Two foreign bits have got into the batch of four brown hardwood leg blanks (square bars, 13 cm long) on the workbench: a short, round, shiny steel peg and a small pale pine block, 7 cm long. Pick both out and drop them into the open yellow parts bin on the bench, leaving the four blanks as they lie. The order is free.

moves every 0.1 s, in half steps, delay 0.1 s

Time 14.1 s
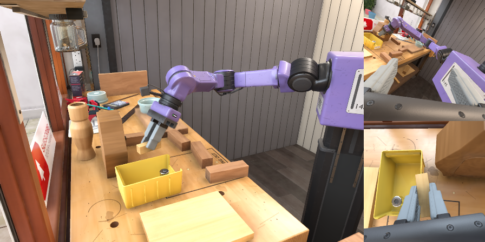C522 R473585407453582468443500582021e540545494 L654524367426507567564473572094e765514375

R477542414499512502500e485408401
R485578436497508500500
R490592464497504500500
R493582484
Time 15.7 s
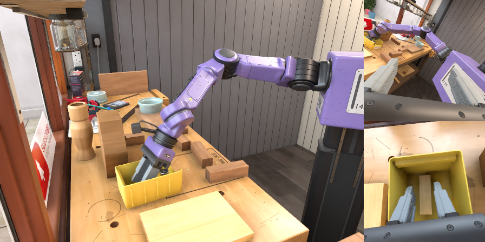C522 R469605391451582470449500586036e538535475 L654524366426507567564473572094e765514375

R502482501
R507462503
R523438513
R540420524
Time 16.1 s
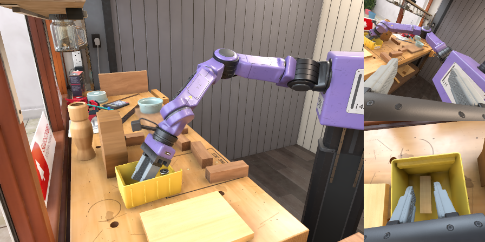C522 R469602391451582470449500586036e538535477 L654524366426507567564473572094e765514375

R558412534
R570414541
R579422543
R582426545
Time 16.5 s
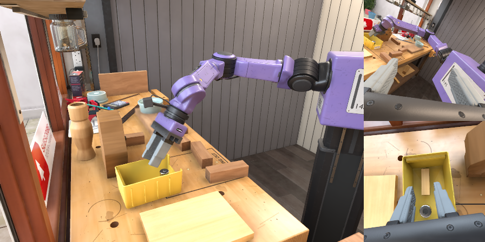C522 R478587396450582470449500586036e539539490 L654524366427507567564473572094e765514375

R582432545e516564541
R579436546501502498540e516550534
R564450539503502500540
R544464528501500498540
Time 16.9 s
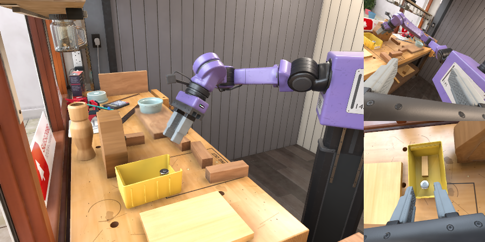C522 R493574404451582470449501586044e542553499 L654524366427507567564473572094e765514375

R524482514501500498519
hold
R502500501
hold
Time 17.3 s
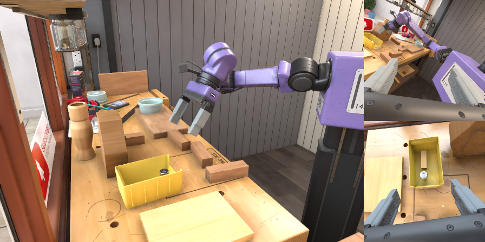C522 R499569408451582470449501586094e543555500 L654524366426507567564473572094e765514375

hold
hold
hold
hold
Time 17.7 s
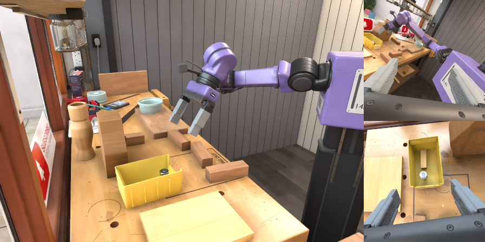C522 R499569408451582471449500586094e543555500 L654524366426507567564473572094e765514375

hold
hold
hold
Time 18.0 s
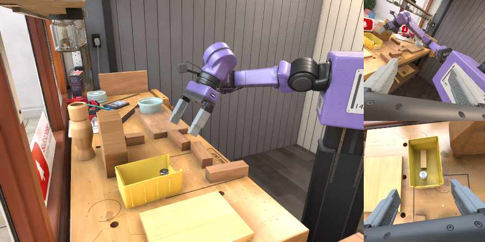C522 R499570408451582471449500586094e543555500 L654524366426507567564473572094e765514375

hold
R500500500
done
